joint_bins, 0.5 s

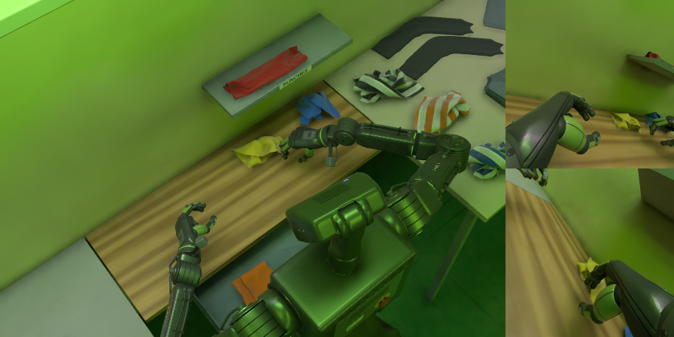R joints 30 68 -45 108 72 -32 -6, 490 -266 867, 21 15 -97, 78 56 26, 34, tips 15 23 124, 24 71 125, 6 71 125, -10 40 66, -21 39 60. L joints 16 49 -39 123 24 -26 89, 461 81 940, 22 -86 -47, -97 -14 -19, 29, tips 16 -26 124, 23 -71 125, 6 -70 125, -10 -40 65, -21 -39 59. Torso joints 416. Base. Camera -325 439 2433, 46 -31 -83, -62 -79 -5

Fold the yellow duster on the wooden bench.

103 124 141 131 78 157 172 89 128 128 128 128 128 128 128 128 128 128 128 128 128 128 128 186 115 70 91 140 151 74 90 127 131 129 128 128 129 128 126 129 128 128 128 128 128 129 128 128 128 128
